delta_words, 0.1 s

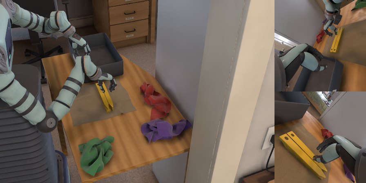R -143 1014 1271, 1 100 0, 92 -1 39, 20, tips 12 23 105, 18 56 105, 3 56 105. L -273 924 1423, 1 100 0, -97 1 24, 20, tips 13 -23 104, 17 -55 105, 4 -56 105. Base. Camera 1877, 0 63 78, 100 0 0

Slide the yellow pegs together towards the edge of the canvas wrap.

R left 8 down 1 away 7 cw 2 tipleft 1 open 8t500494500i500506500m500506500 L left 25 down 7 near 6 cw 3 tipleft 1 open 10t500507500i500493500m500493500 B500500500
